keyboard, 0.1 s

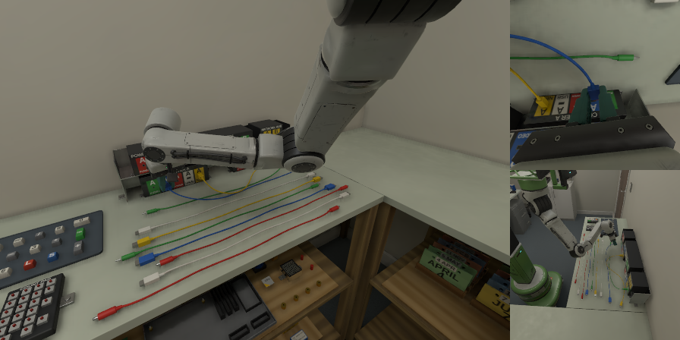R -286 355 628, -26 91 33, -78 0 -62, 19. Base. Camera 419, -1 45 89, 100 3 0

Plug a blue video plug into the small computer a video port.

> a2 f7 w7 e2 x19
